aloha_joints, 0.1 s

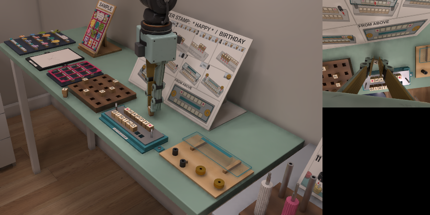R joints 13 56 85 0 39 3, 902 -204 47, 0 0 -100, -29 -96 0, 19. Torso joints 146. Camera 269 -940 615, 57 64 -52, 76 -65 4
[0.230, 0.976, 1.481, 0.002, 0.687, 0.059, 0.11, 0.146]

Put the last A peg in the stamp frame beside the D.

[0.230, 0.976, 1.481, 0.002, 0.687, 0.059, 0.07, 0.146]
